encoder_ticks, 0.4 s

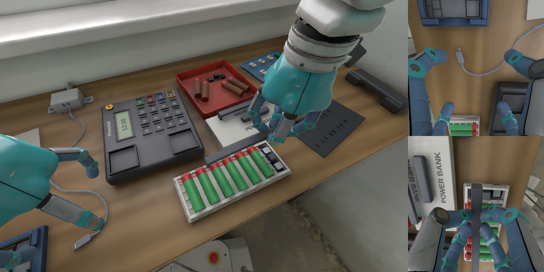R joints 67 44 -89 121 66 -75 -61, 318 -145 83, 1 0 -100, -91 41 -1, 12, tips 0 -12 122, 13 0 121, 0 13 122, -13 0 121. L joints 43 44 -75 136 -130 96 159, 233 165 74, 0 1 -100, 46 89 1, 91, tips 0 52 123, 52 0 123, 0 -52 123, -52 0 123. Torso joints 507. Base. Head -7 53. Camera 149 -9 312, 59 -7 -80, -12 -99 0
2815,2548,1033,3429,2794,1190,1349,12,0,-12,122,13,0,121,0,13,122,-13,0,121,2536,2544,1193,3593,574,3137,3852,91,0,52,123,52,0,123,0,-52,123,-52,0,123,507,0,0,2048,1971,2655

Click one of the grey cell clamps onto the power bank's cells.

2770,2453,1000,3428,2720,1167,1460,0,0,10,105,-19,0,96,0,-20,95,19,0,96,2536,2543,1193,3593,574,3137,3853,91,0,53,123,52,0,123,0,-53,123,-52,0,123,507,0,0,2048,1970,2654
